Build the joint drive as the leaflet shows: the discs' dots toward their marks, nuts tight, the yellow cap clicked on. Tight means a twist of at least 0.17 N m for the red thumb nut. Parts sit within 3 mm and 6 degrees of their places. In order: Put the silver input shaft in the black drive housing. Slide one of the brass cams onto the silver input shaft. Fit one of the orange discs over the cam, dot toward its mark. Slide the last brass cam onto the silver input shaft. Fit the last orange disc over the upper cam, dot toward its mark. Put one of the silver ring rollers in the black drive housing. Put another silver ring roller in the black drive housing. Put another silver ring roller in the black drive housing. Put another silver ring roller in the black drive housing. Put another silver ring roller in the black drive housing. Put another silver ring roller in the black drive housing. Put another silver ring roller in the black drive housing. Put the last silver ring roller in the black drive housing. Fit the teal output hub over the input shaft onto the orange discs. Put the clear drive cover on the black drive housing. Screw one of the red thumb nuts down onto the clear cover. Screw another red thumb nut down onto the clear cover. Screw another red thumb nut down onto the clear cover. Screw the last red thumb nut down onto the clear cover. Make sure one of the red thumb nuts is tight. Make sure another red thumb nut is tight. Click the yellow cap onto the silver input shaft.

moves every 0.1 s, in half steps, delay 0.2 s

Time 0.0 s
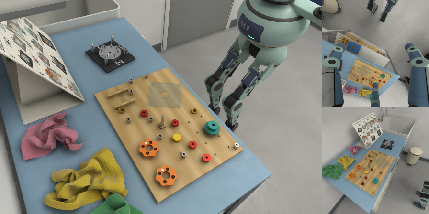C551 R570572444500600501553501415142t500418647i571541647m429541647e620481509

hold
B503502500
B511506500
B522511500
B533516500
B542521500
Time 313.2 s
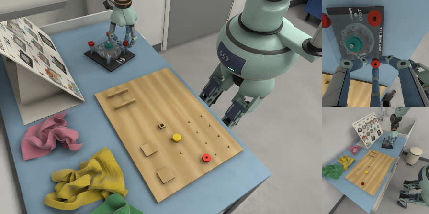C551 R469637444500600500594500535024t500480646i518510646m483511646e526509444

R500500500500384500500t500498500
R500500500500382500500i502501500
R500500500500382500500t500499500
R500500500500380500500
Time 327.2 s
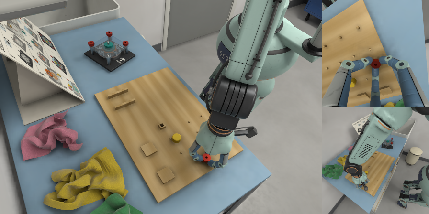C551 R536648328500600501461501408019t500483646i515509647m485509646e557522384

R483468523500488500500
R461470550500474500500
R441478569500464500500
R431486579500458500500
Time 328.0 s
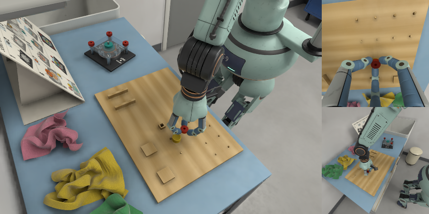C551 R519640349500600500499500400019t500483646i515509646m484508646e551513397

R429492585501454502500
R431492584501454502500
R431492584503454501500
R429490585503454501500i490495496m507494497
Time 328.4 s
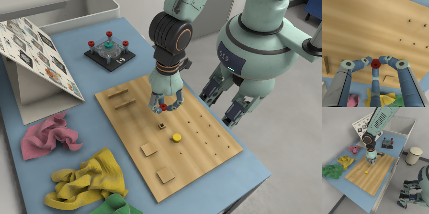C551 R503638367500600499532499405019t500483647i516508646m485509646e544509407

R429490585501454502500
R429490585501454502500
R429490585503454501500
R429490585502454499500
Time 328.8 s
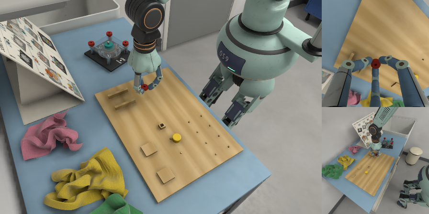C551 R488636386500600500562500422019t500483646i515509646m484509646e538508416

R429492585500454500500
R429492585501454502500
R431490584501456502500
R431490584501456502500
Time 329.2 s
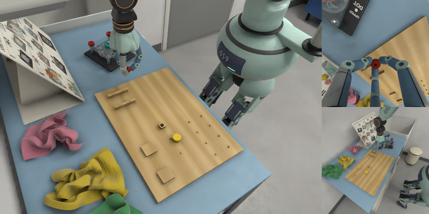C551 R473634404501600500585499447019t500483646i515509647m484508646e531509425

R437494578503458501500
R446500565503464501500
R461508546501474502500
R481516524501486502500
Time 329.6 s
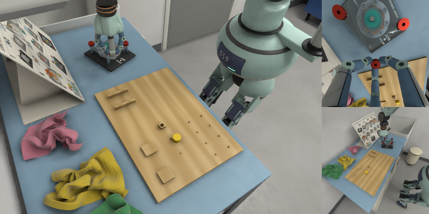C551 R459632421501600500597499477019t500483647i515509647m484508646e525513434

R493514508i492493495m509495496
hold
hold
hold
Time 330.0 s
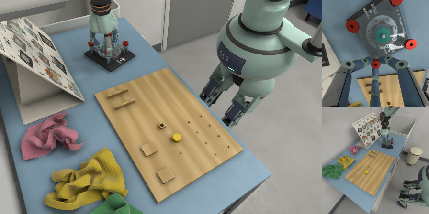C551 R455635426500600501599500486019t500483647i515509646m484508646e521516436

R500504500
R498506501500502500500
R498508501
R498510501
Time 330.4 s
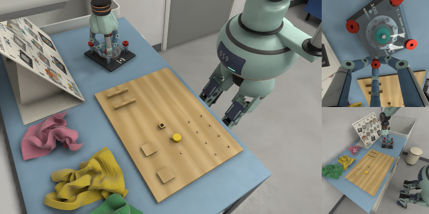C551 R455635426500600501599500485019t500483647i516508646m485509646e521517436

hold
hold
hold
R502500499500518500500
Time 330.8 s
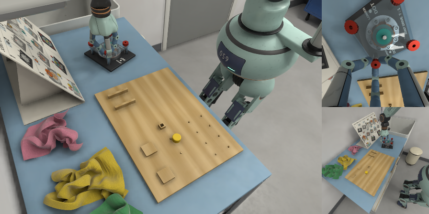C551 R454637426500600501599500485019t500483647i516508646m485509646e520518436

R502500499500544500500
R502500499500578500500
R500500500500604500500t500507497i491495496
R500500500500616500500
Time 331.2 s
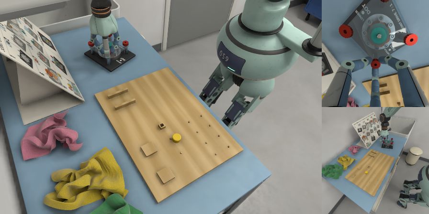C551 R454637426500600501593500463019t500483647i516508646m485509646e520518436

R500500500500618500500
R500500500500622500500
R500500500500620500500
R500500500500618500500
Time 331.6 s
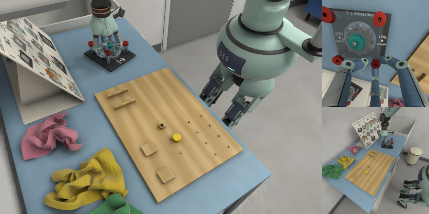C551 R454636426500600501532501405019t500483647i516509646m485509646e520518436

R500500500500620500500m508494496
R500500500500620500500
R500500500498620501500
R500500500498618501500
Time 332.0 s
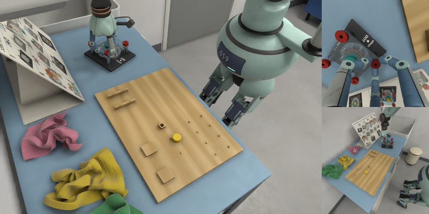C551 R455636426501600501446501416019t500483647i515509646m484508646e520518436

R500500500500620500500
R500500500500620500500
R500500500500622500500
R500498500500620500500
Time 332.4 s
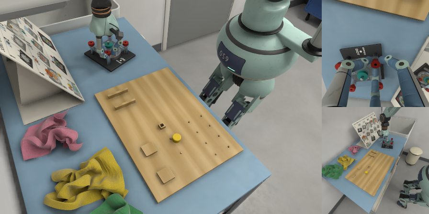C551 R455637426500600501401501489019t500483647i516508646m485509646e520518436

R498498501500620500500
R498500501500622500500
R500500500500622500500
R500498500500620500500
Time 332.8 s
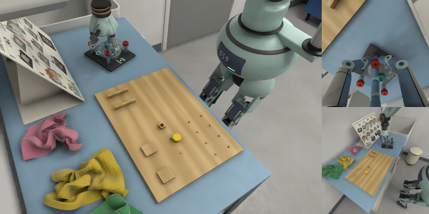C551 R455637426501600501429500571019t500483647i516507646m485509646e520518436

R500498500500620500500i491497495m507493495
R500498500500620500500
R501500502500620500500
R501498502500620500500
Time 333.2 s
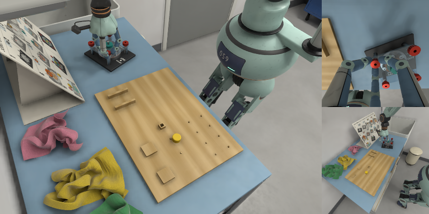C551 R454637426501600500512500599019t500483647i515508646m484508646e520518436

R500498500500616500500
R500498500502588499500
R500498500502554499500
R500498500500526500500
